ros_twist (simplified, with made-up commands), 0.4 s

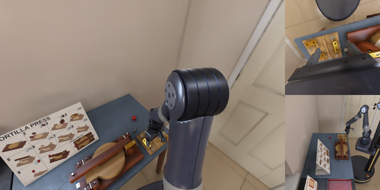R 367 -26 928, 0 2 -100, -43 90 2, 84. Base. Camera 24 132 1566, 76 -20 -61, -25 -97 0

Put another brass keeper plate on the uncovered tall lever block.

twist: {linear: {x: 0.077, y: -0.192, z: -0.110}, angular: {x: 0.00, y: 0.00, z: 0.09}}
gripper: {position: 0.084}
cmd_vel: {linear: {x: 0.000, y: 0.000}, angular: {z: 0.000}}
